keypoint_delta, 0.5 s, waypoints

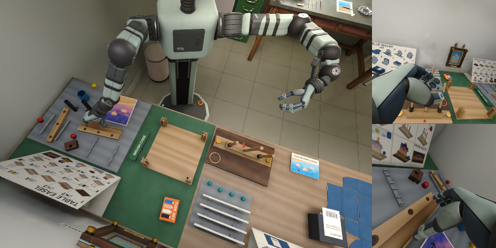R -452 874 393, -7 100 -6, -100 -7 -2, 77, tips 13 -5 105, 18 85 105, 4 85 105, -10 85 103. L 399 587 371, -87 49 5, 7 3 100, 20, tips 12 -23 105, 18 -55 105, 3 -55 105, -10 -56 102. Base. Camera 962, 3 91 42, 100 -3 0

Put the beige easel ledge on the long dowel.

R481504501498498559525502447t500500500i499500500m500500500r500500500 L500500500499500496500500505t500500500i500500500m500501500r500500500 B500500500
